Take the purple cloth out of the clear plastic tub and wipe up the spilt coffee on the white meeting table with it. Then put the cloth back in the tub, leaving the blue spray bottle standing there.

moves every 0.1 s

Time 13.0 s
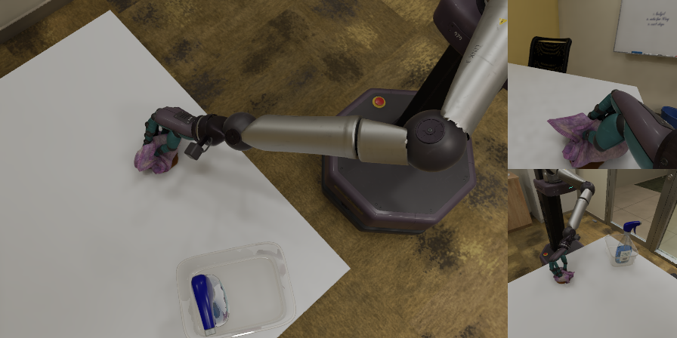C569 R443720351439576479435467569012t514524624i521550625m504553628r488553621l472549609e572656324

R501502502500501500500
hold
hold
R501502501
hold
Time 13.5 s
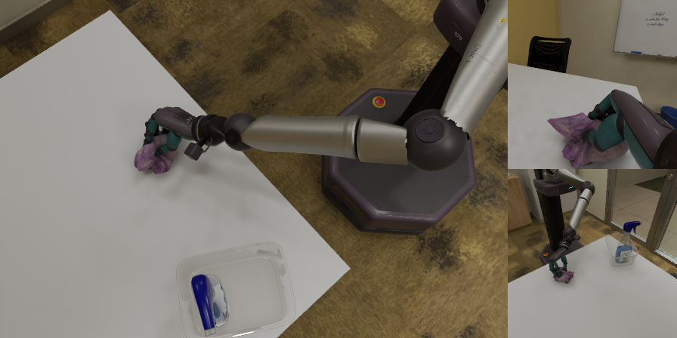C569 R443720351439576479436467569012t514524624i521550626m504553628r488553621l472549609e571656324

hold
hold
hold
hold
hold
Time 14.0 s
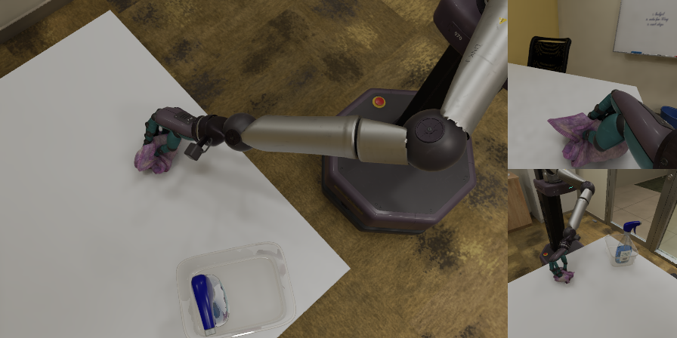C569 R443720351439576479436467569012t514524624i521550626m504553628r488553621l472549609e571656324

R503502499
R507503494500500500500
R512503489500499500500
R516503485
R519503483500498500500
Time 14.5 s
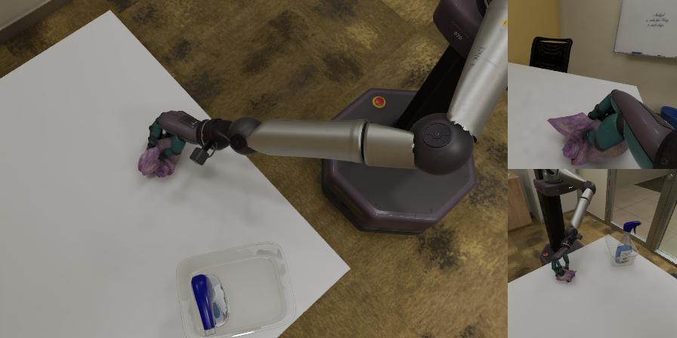C569 R446720348439576479435467568012t514524624i521550626m504553628r488553622l472549609e574656322

R521503482
R523504486499498500500
R525504492
R520504502
R511503514499501500500
